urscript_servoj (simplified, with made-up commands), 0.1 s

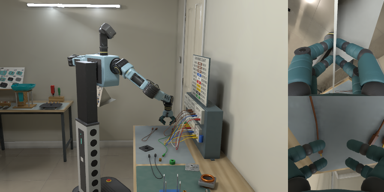R joints 29 54 -55 86 -119 66 74, 445 -323 48, 4 6 -100, -67 74 2, 31, tips 19 -23 109, 19 24 109, -19 24 109, -19 -24 109. L joints 93 111 -85 113 -87 112 2, 247 519 360, -25 0 -97, 97 0 -25, 0, tips 19 4 129, 19 -9 129, -19 -9 130, -19 3 129. Torso joints 846. Base. Camera -916 -1800 713, 59 78 -21, 80 -60 1
right: servoj([0.5060, 0.9409, -0.9602, 1.5020, -2.0835, 1.1583, 1.2889])
right: rq_move(184)
right: set_thumb([0.019, -0.023, 0.109])
right: set_index([0.019, 0.024, 0.109])
right: set_middle([-0.019, 0.024, 0.109])
right: set_ring([-0.019, -0.024, 0.109])
left: servoj([1.6222, 1.9374, -1.4813, 1.9757, -1.5214, 1.9565, 0.0388])
left: rq_move(255)
left: set_thumb([0.019, 0.004, 0.129])
left: set_index([0.019, -0.009, 0.129])
left: set_middle([-0.019, -0.009, 0.130])
left: set_ring([-0.019, 0.003, 0.129])
set_torso([0.846])
set_base([0.000, 0.000, 0.0000])

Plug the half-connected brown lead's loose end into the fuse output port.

right: servoj([0.5215, 0.8967, -0.9642, 1.4003, -2.0914, 1.1255, 1.2370])
right: set_index([0.019, 0.023, 0.109])
right: set_ring([-0.019, -0.023, 0.109])
left: servoj([1.6225, 1.9378, -1.4794, 1.9775, -1.5220, 1.9595, 0.0402])
left: set_thumb([0.018, -0.014, 0.119])
left: set_index([0.019, 0.024, 0.104])
left: set_middle([-0.019, 0.029, 0.099])
left: set_ring([-0.018, -0.031, 0.102])
set_base([0.000, 0.000, 0.0001])
